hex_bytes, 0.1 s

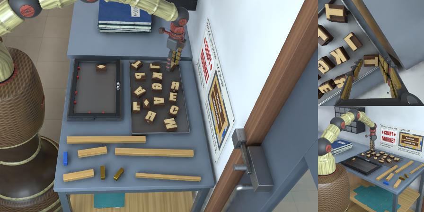R 171 1161 1241, 0 100 0, 49 0 87, 57. Base. Camera 1197, 7 77 64, 100 -9 0

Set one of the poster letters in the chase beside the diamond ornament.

8047FE800800800800B25800800800
